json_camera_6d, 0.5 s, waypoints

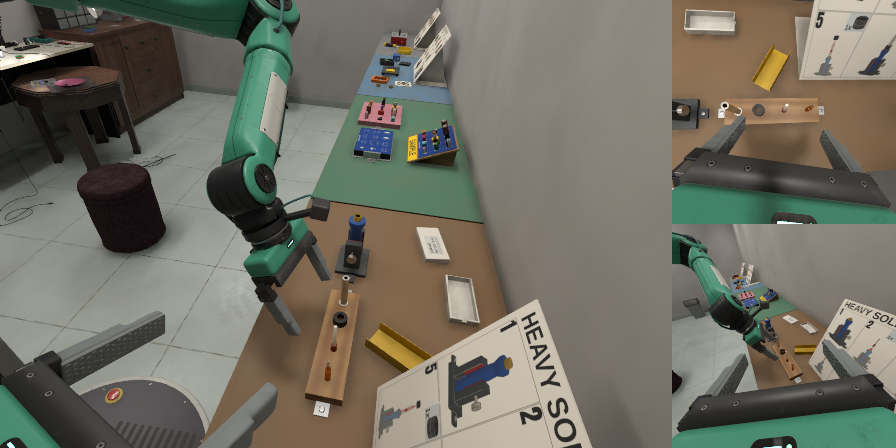R -103 105 262, 49 -23 84, 86 32 -41, 110. L -43 119 557, 40 82 40, -37 55 -75, 110. Camera 564, 5 -79 -61
{"right": {"position": [-0.103, 0.105, 0.262], "rotation": [0.170, -0.919, -0.355, 0.855, 0.317, -0.411], "gripper": 0.110}, "left": {"position": [-0.043, 0.119, 0.557], "rotation": [0.837, -0.155, -0.525, -0.368, 0.550, -0.750], "gripper": 0.110}}

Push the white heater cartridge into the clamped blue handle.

{"right": {"position": [-0.103, 0.105, 0.262], "rotation": [0.169, -0.919, -0.356, 0.855, 0.316, -0.411], "gripper": 0.110}, "left": {"position": [-0.034, 0.138, 0.565], "rotation": [0.837, -0.155, -0.525, -0.367, 0.551, -0.749], "gripper": 0.062}}
